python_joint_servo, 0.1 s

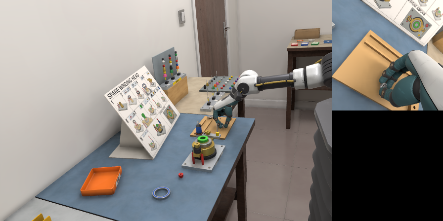R joints -1 46 80 47 -44 -1, 428 -543 23, 1 0 -100, 99 -12 1, 4, tips 15 37 125, 24 56 126, 7 54 125, -10 42 59, -22 41 54. Torso joints 440. Base. Camera 249 582 567, 33 -87 -37, -94 -31 -13
arm.servo_j([-0.015, 0.802, 1.391, 0.812, -0.770, -0.009])
arm.gripper.move(0.004)
arm.move_thumb(0.015, 0.037, 0.125)
arm.move_index(0.024, 0.056, 0.126)
arm.move_middle(0.007, 0.054, 0.125)
arm.move_ring(-0.010, 0.042, 0.059)
arm.move_little(-0.022, 0.041, 0.054)
torso.move(0.440)
base.move(0.000, 0.000, 0.000)

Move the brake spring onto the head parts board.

arm.servo_j([-0.014, 0.800, 1.390, 0.810, -0.769, -0.009])
arm.gripper.move(0.000)
arm.move_thumb(0.016, 0.040, 0.124)
arm.move_index(0.023, 0.054, 0.125)
arm.move_middle(0.006, 0.052, 0.124)
arm.move_little(-0.021, 0.041, 0.053)
